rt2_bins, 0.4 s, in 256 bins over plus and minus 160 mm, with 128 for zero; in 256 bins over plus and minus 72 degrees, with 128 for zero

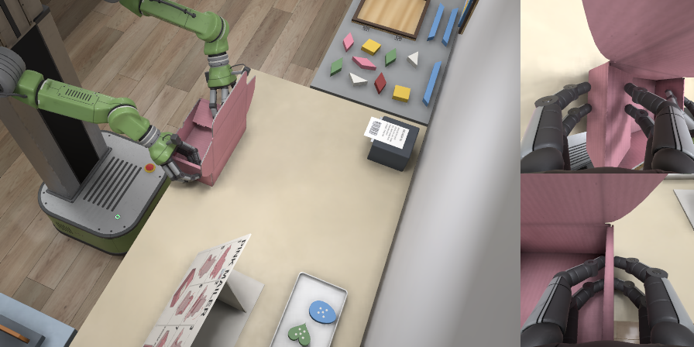R 547 -120 33, 76 3 -65, 3 -100 0, 5, tips 19 -6 144, 18 14 144, -18 13 144, -18 -8 142. L 553 90 56, 40 -46 -79, -1 -87 50, 47, tips 18 32 147, 18 -32 147, -18 -32 146, -18 36 147. Base. Camera 971 -721 1179, -19 50 -85, 92 39 2

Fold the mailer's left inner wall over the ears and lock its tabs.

0 128 128 128 128 128 128 255 128 128 128 128 128 128 128 128 128 128 128 128 129 127 118 158 128 128 187 128 123 128 128 133 128 128 133 128 128 127 128 128 128 128
